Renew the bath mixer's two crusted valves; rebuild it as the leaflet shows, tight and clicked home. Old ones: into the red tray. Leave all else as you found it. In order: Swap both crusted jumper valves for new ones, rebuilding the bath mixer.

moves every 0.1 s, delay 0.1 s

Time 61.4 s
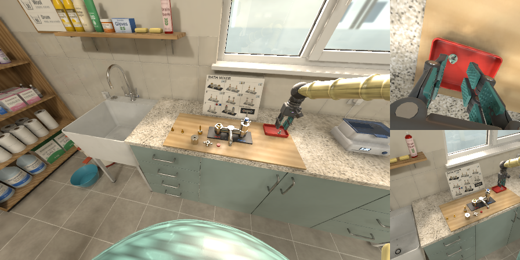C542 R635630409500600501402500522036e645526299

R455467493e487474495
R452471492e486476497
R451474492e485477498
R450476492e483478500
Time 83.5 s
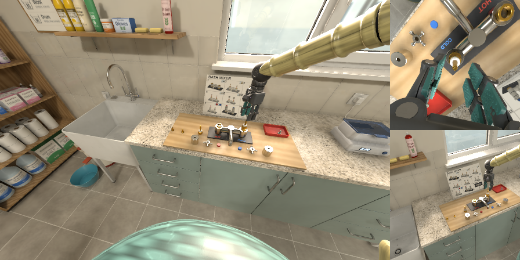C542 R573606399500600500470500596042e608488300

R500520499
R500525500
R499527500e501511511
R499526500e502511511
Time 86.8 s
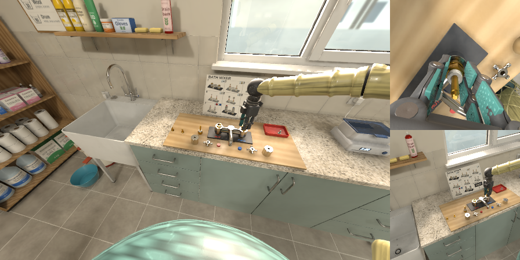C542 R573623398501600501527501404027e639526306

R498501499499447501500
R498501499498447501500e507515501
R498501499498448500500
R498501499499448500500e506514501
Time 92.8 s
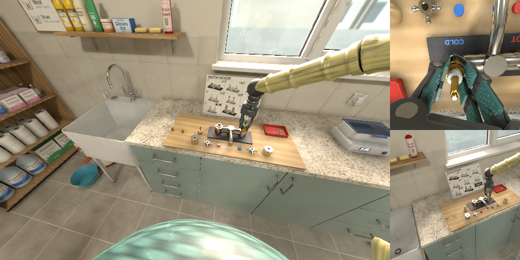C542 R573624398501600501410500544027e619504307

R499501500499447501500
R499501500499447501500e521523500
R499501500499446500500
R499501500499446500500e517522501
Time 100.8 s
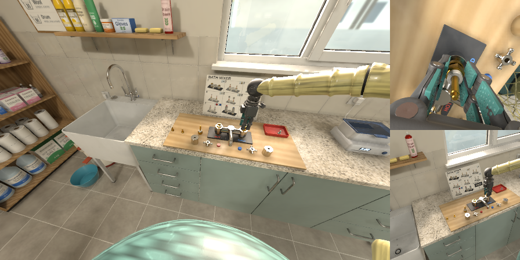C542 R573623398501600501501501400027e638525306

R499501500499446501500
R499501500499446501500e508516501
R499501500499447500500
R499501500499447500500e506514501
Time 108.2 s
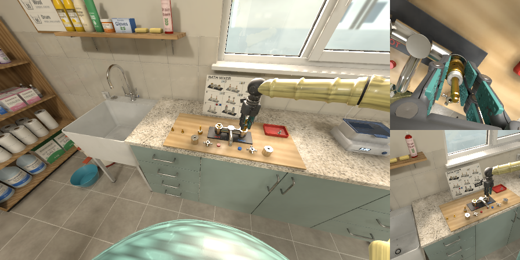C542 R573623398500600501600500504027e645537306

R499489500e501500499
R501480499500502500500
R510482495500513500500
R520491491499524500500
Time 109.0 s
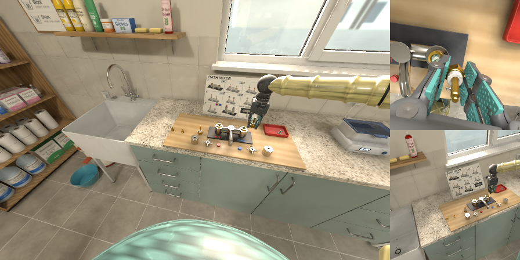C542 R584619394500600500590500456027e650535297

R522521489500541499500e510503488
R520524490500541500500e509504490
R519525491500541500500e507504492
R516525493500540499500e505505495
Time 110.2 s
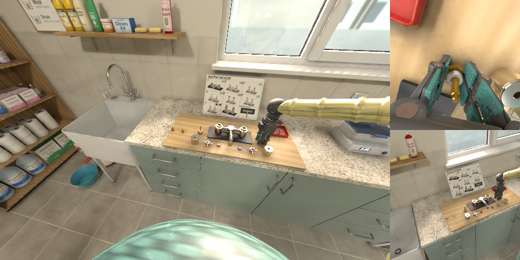C542 R600643387500600500491500400027e656539292

R500503500500500500515
hold
hold
hold
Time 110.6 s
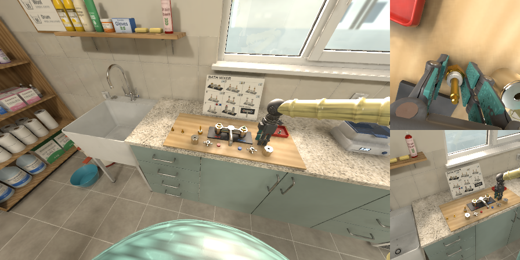C542 R600644387500600500491500400042e656539292

hold
hold
hold
hold
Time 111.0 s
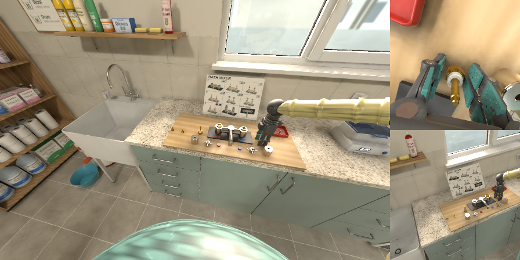C542 R600644387500600500491500400042e656539292

R499493500e502501498
R499486499
R499478499
R499471500
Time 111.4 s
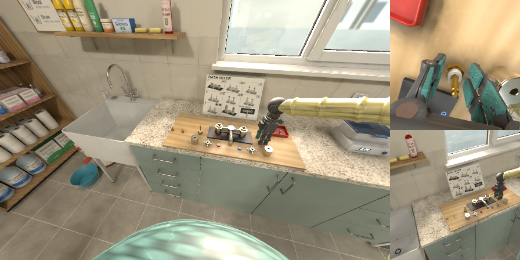C542 R600641386500600500491500400042e657539291

R499464500e500487492
R498461501500502500484e499486492
R492467505500512500500e493485500
R484476510499524500500e486484510
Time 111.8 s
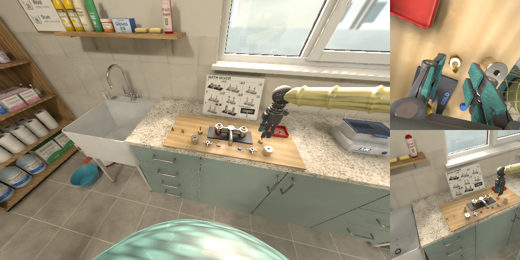C542 R598624388499600501483501401027e656531288

R477484513499533499500e481483516
R474489515500539499500e478483519
R473493515500541499500e476483520
R474496515500541500500e475484520
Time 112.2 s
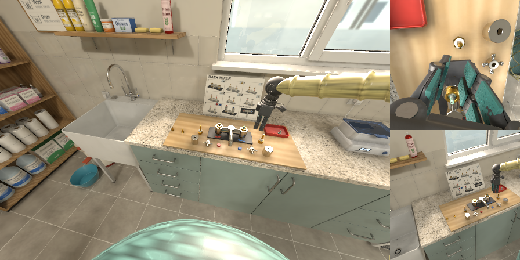C542 R590619393500600500440500420026e650526293

R474498515501541500500e475485519
R476499514500542500500e475486518
R479499512500541500500e476486515
R482500509501540499500e478486512
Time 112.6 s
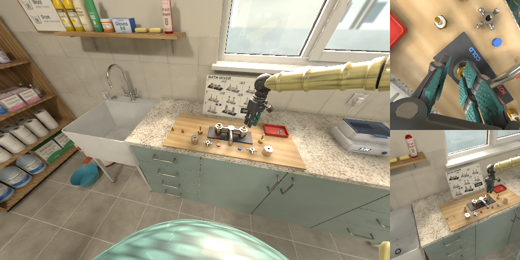C542 R579618399500600500404500471026e638519302

R487501507501536499500
R491500505500529500500
R495500503500517501500
hold
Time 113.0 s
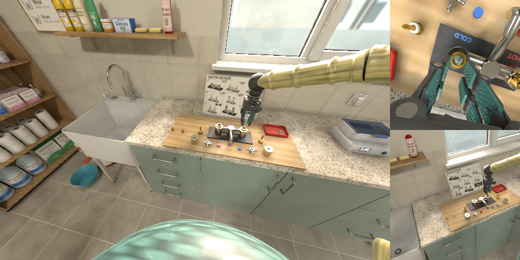C542 R574618402500600500402500521026e629513307

R500500499500501500500
hold
hold
hold
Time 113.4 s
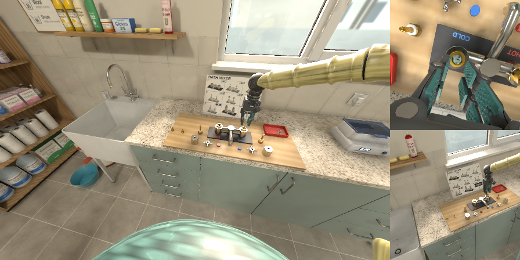C542 R574618402500600500402500522026e629513307

hold
R500504499
R500509499
R500511500
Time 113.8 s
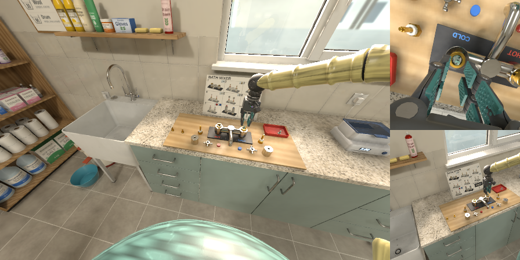C542 R574620402500600500402500522026e629513307

R500510500e502506503
R499507500e502505502
R499504500e501503501
hold
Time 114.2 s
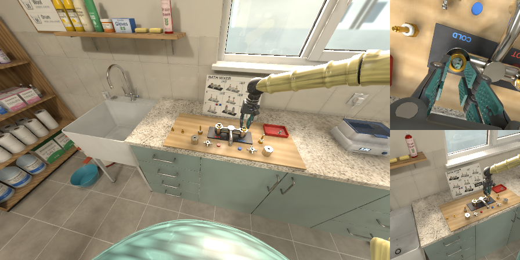C542 R574624402500600500402500522026e629515308

hold
R500500500500500500474
hold
hold
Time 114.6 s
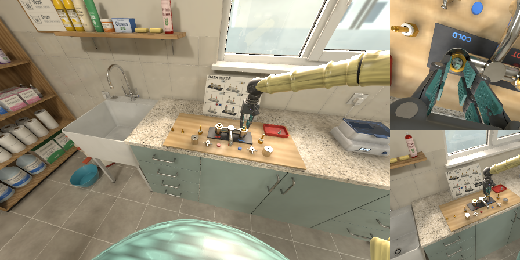C542 R574624402500600500402500522016e629516308

hold
hold
hold
R500488500
R502478500
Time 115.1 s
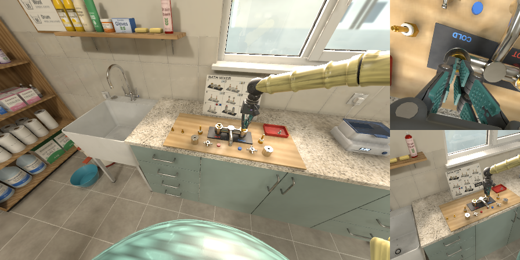C542 R574623402500600500402500522009e629516308

R517477503
R534485506e515503488
R546497509e520511489
R549507509e519514492
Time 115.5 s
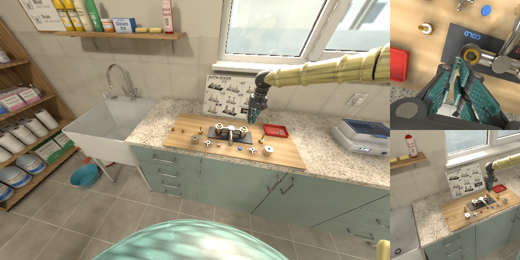C542 R584615404500600500402500522009e633514304

R548512509e517515494
R545513509e515516496
R546516508e514517497
R546518508e512516497
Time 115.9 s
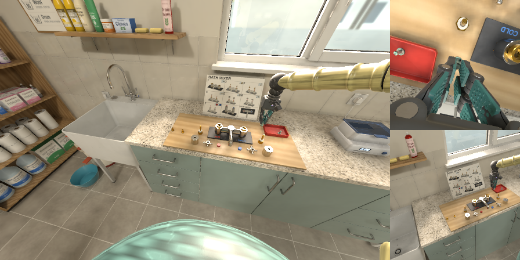C542 R605621408499600500402499522009e640521301

R544518508e511517499
R539516508e509517500
R531512506e507513500
R521508503e504508500
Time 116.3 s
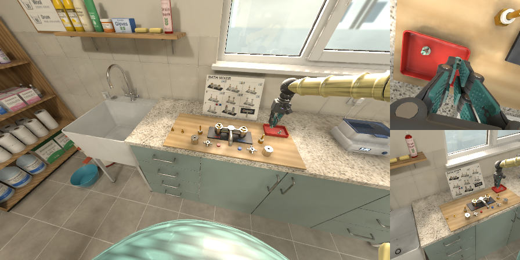C542 R624628411499600499402499522009e645528301

R510502502e502503500
hold
hold
hold
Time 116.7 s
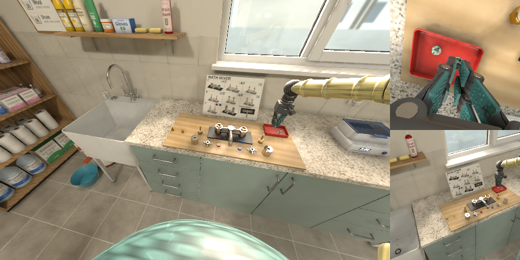C542 R628630412500600500402500522009e646531301

R499500500
hold
hold
R498499500
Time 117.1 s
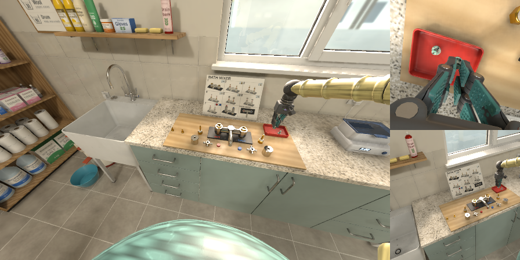C542 R628630412500600500402500522009e646531301

hold
hold
hold
R499505500
R498510500
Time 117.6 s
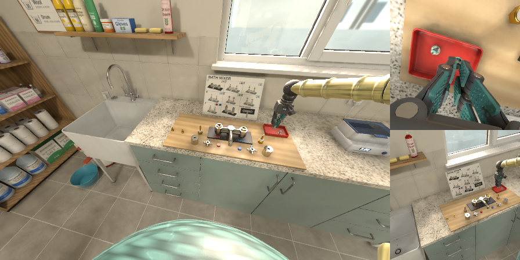C542 R628630412500600500402500522009e646531301

R498515500
R498517500
R499515499
R499512499
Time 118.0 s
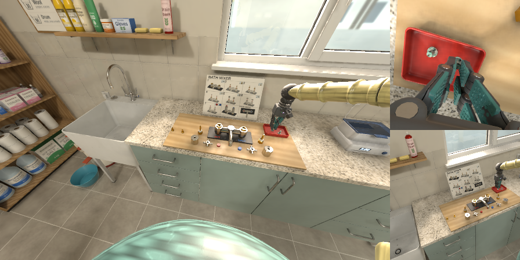C542 R627636412500600500402500522009e646533302

R499508500
R500505500
R500502500
hold
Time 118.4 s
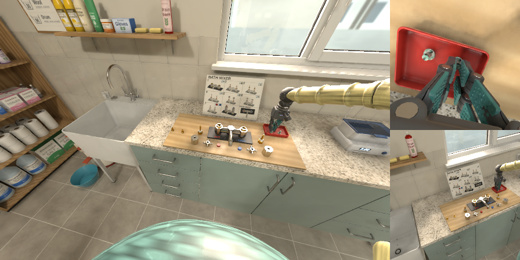C542 R627640412500600500402500522009e646535304

hold
R500502500500500500517
hold
hold
hold
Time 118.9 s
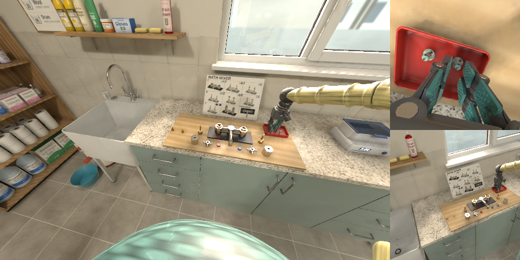C542 R627641412500600500402500522026e645535304

hold
hold
hold
hold
hold
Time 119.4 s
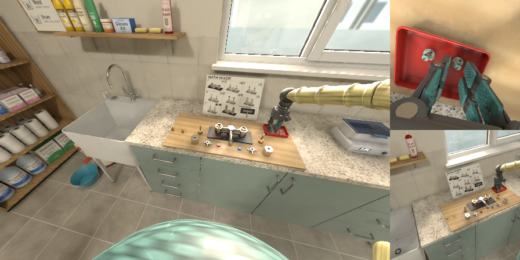C542 R627641412500600500402500522026e645535304

hold
R500499499
Re502502498
hold
R499499500
hold
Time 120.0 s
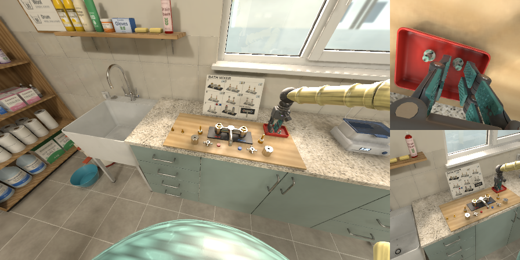C542 R627640412500600500402500522026e646535303

R499493500
R499483500
R491474500
R476470500e494485498
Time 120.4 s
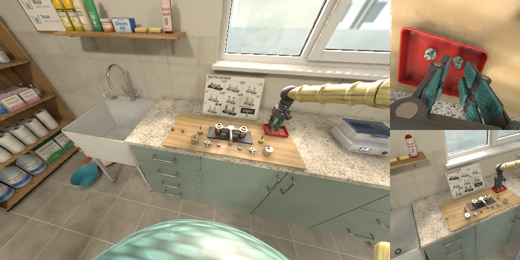C542 R627637412500600500402500522026e646533302

R463472501e490484502
R454479500e485483507
R449485501e482485510
R447489501e480487512
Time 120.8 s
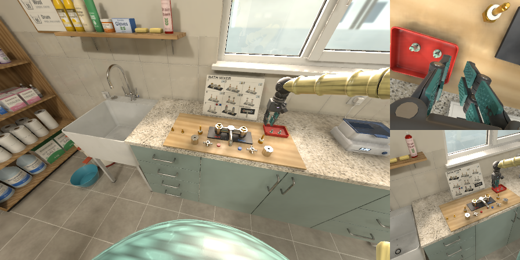C542 R613626412500600500402500522026e641526303

R447490501e478487513
R447491500e478488513
R446492500e477490514
R446494500e476491515
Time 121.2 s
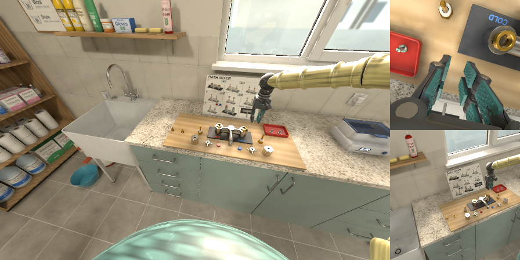C542 R590621412500600500402500522026e632520309

R447496501e474492515
R446497501e473493516
R446498500e472494516
R446498500e471494516
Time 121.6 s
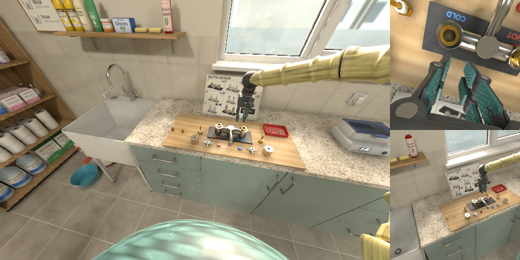C542 R567619413500600500402500522026e620516316

R446499500e469496516
R446500501e468497516
R446501501e467499516
R447502501e466499516
